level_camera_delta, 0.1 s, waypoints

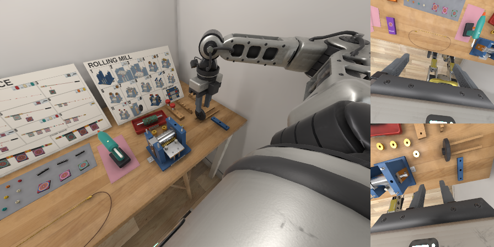R 68 301 383, -1 100 0, 77 0 64, 36. L -353 110 18, 0 100 0, 76 0 64, 110. Base. Head -40 46. Camera 462, 0 72 69, 100 0 0

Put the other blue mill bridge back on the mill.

R521513511501499499500 L500500500 B500500500
